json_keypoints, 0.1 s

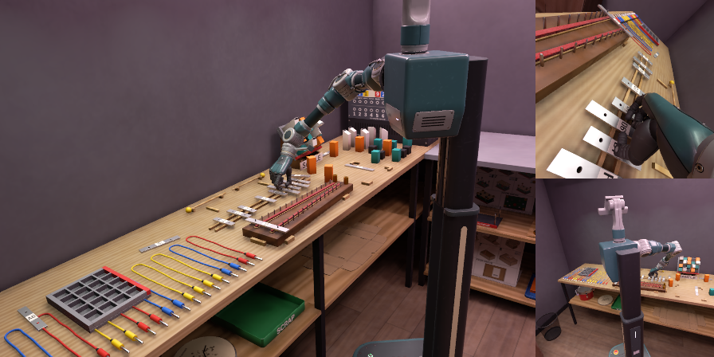R 413 -478 16, 1 0 -100, 65 76 1, 13, tips 17 27 106, 18 67 107, 6 44 74, -10 40 66, -21 39 60. Base. Camera 475 1201 670, 0 -94 -34, -100 2 -6
{"arm": {"points": [411.6, -477.9, 135.9, 401.8, -490.5, 15.8, 423.3, -465.1, 16.0], "thumb": [17.2, 27.1, 106.0], "index": [17.6, 67.3, 107.5], "middle": [6.4, 43.6, 74.2], "ring": [-9.7, 40.2, 65.7], "little": [-21.3, 39.1, 59.6]}, "base": [0.0, 0.0, 0.000]}

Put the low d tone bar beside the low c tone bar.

{"arm": {"points": [411.0, -477.4, 130.8, 401.0, -490.3, 10.7, 422.9, -464.4, 10.9], "thumb": [17.1, 27.1, 106.0], "middle": [6.4, 43.6, 74.3], "ring": [-9.7, 40.4, 65.7], "little": [-20.9, 39.1, 59.7]}}
